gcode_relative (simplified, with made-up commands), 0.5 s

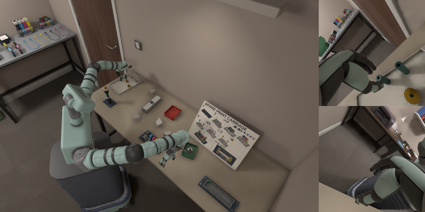R 522 -308 181, 0 0 -100, -95 -30 0, 63, tips 13 2 105, 18 77 106, 3 77 105. L 374 729 64, 0 0 -100, 52 -86 0, 29, tips 13 -19 104, 18 -60 105, 4 -60 105. Base. Camera 329 -839 1314, 18 65 -74, 96 -28 -1

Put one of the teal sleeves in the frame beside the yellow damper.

T1 G91 G1 X0.0 Y0.0 Z0.0 A0.0 B0.0 C0.0 S63.0
T2 G91 G1 X0.0 Y-0.6 Z-13.2 A-0.1 B-0.2 C0.0 S28.7
